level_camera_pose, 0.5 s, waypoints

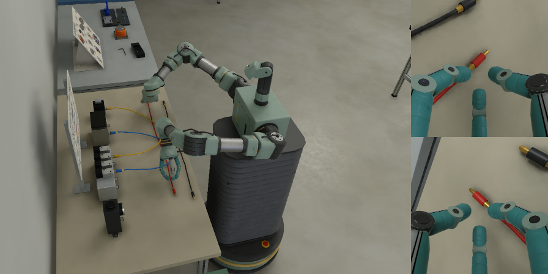R -261 1339 1797, -18 75 64, 20 66 -72, 24, tips 0 -20 147, 17 10 147, -17 10 147. L -82 1339 1189, 18 75 -64, 20 -66 -72, 24, tips 0 20 146, 17 -10 147, -17 -10 146. Base. Camera 1400, 4 67 74, 100 -6 0
R435835699482575564520566428024t500500500i500500500m500500500 L479835547518575436520434428024t500500500i500500500m500500500 B500500500

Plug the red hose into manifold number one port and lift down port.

R433844705480571568519570432024 L481844541522571432521429433024i501500500m499500500
